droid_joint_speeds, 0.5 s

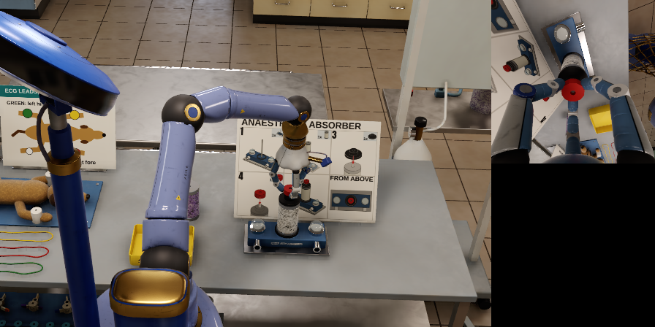R joints -2 43 -59 87 38 71 167, 469 -295 192, 0 0 -100, -65 76 0, 29, tips 0 -23 145, 19 11 146, -19 11 145. Torso joints 569. Base. Camera -1065 -146 1391, 81 -1 -59, 1 -100 3

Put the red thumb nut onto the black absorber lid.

[0.06, -0.06, 0.12, -0.01, -0.09, -0.03, -0.47, 0.77, 0.000, -0.039, 0.017, 0.047, 0.027, 0.026, -0.045, 0.027, 0.024, 0.000, 0.000, 0.000, 0.000]
